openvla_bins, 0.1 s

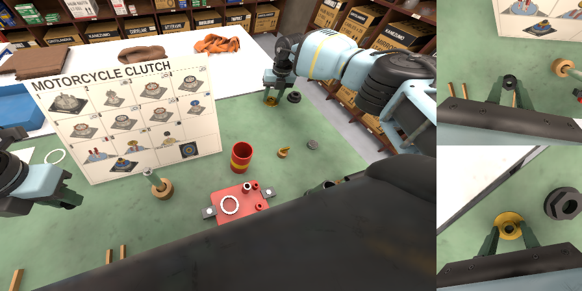R 230 -202 688, 0 56 83, 100 7 -5, 44. L -323 118 342, -1 55 83, 99 -11 8, 26. Base. Camera 478, 0 -55 -83

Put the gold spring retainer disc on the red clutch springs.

128 128 128 128 128 128 43 128 128 128 128 128 128 35 128 128 128
